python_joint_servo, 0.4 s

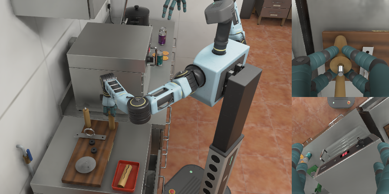R joints 157 4 -112 57 -25 115 145, 349 -14 594, 0 0 -100, 0 100 0, 112, tips 19 -66 131, 19 66 131, -19 66 131, -19 -66 131. L joints 56 89 -64 110 -93 83 147, 396 426 146, 0 0 -100, -57 82 0, 3, tips 19 9 130, 19 -10 130, -19 -8 130, -19 9 130. Torso joints 866. Base. Camera -480 1130 1178, 51 -58 -64, -74 -67 1
right.servo_j([2.745, 0.064, -1.949, 1.001, -0.434, 2.006, 2.539])
right.gripper.move(0.112)
right.move_thumb(0.019, -0.066, 0.131)
right.move_index(0.019, 0.066, 0.131)
right.move_middle(-0.019, 0.066, 0.131)
right.move_ring(-0.019, -0.066, 0.131)
left.servo_j([0.976, 1.549, -1.112, 1.927, -1.628, 1.444, 2.557])
left.gripper.move(0.003)
left.move_thumb(0.019, 0.009, 0.130)
left.move_index(0.019, -0.010, 0.130)
left.move_middle(-0.019, -0.008, 0.130)
left.move_ring(-0.019, 0.009, 0.130)
torso.move(0.866)
base.move(0.000, 0.000, 0.000)

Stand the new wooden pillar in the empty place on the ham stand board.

right.servo_j([2.742, 0.059, -1.950, 0.995, -0.434, 2.007, 2.538])
left.servo_j([0.968, 1.545, -1.117, 1.919, -1.634, 1.432, 2.553])
left.gripper.move(0.000)
left.move_thumb(0.018, 0.008, 0.129)
left.move_index(0.019, -0.006, 0.128)
left.move_middle(-0.019, -0.004, 0.128)
left.move_ring(-0.019, 0.005, 0.128)
